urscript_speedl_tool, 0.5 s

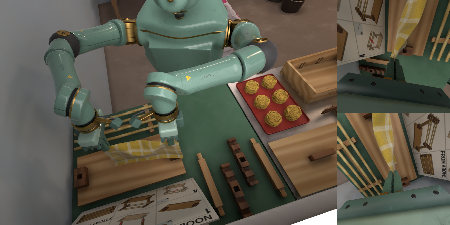R -252 545 225, 3 99 -14, 10 -15 -98, 3. L -40 541 237, 3 98 -19, -12 20 97, 2. Base. Camera 731, -7 84 53, 100 9 0

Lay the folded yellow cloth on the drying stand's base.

speedl(in_tool([-0.119, 0.134, 0.034, -0.44, 0.06, -0.29]), a=5) # right
rq_move(242) # right
speedl(in_tool([0.111, -0.051, 0.041, 0.39, -0.06, -0.27]), a=5) # left
rq_move(255) # left
set_base([0.000, 0.000, 0.000])
